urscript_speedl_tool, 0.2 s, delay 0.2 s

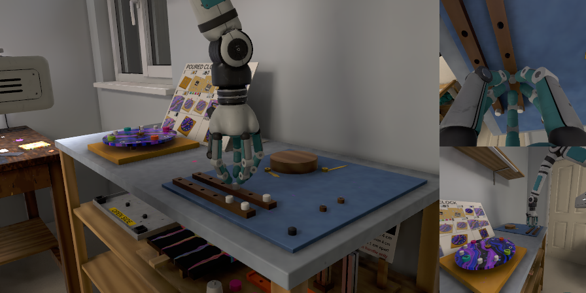R 22 245 730, 0 100 0, 89 -1 -46, 25, tips 0 -21 147, 19 -6 146, 12 16 146, -12 16 146, -19 -7 147. Base. Camera 295, -1 24 97, 100 4 0

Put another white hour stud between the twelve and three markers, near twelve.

speedl(in_tool([0.001, -0.001, 0.021, 0.00, 0.00, 0.00]), a=5)
rq_move(232)
set_thumb([0.000, 0.015, 0.000])
set_index([-0.007, 0.003, 0.000])
set_middle([-0.005, -0.007, 0.000])
set_ring([0.005, -0.008, 0.000])
set_little([0.008, 0.003, 0.000])
set_base([0.000, 0.000, 0.00])
